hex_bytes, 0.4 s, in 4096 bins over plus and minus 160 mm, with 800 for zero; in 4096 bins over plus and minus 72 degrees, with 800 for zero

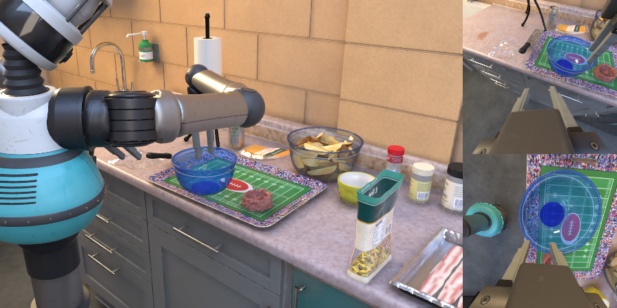R -80 489 1231, 6 100 4, 68 -6 73, 42. L -286 471 1162, 29 70 66, 95 -11 -30, 42. Camera 650, 0 37 93, 100 0 0

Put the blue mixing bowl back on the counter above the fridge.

B286267F07D27F094C7937F37F77E68008008007AA
